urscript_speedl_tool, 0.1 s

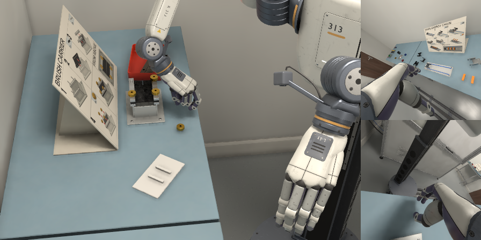R 3 1090 1303, 0 100 0, 94 0 -35, 31, tips 15 23 124, 24 69 125, 6 70 125, -10 40 66, -22 40 59. L 193 713 596, 0 100 0, 52 0 85, 96, tips 15 12 123, 21 -106 124, 4 -106 125, -13 -107 122, -28 -104 102. Camera 1998, -1 66 75, 100 1 0

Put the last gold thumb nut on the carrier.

speedl(in_tool([0.000, 0.000, 0.000, 0.00, 0.00, 0.00]), a=5) # right
rq_move(172) # right
set_thumb([0.000, 0.000, 0.000]) # right
set_index([0.000, 0.000, 0.000]) # right
set_middle([0.000, 0.000, 0.000]) # right
set_ring([0.000, 0.000, 0.000]) # right
set_little([0.000, 0.000, 0.000]) # right
speedl(in_tool([0.000, 0.000, 0.000, 0.00, 0.00, 0.00]), a=5) # left
rq_move(0) # left
set_thumb([0.000, 0.000, 0.000]) # left
set_index([0.000, 0.000, 0.000]) # left
set_middle([0.000, 0.000, 0.000]) # left
set_ring([0.000, 0.000, 0.000]) # left
set_little([0.000, 0.000, 0.000]) # left
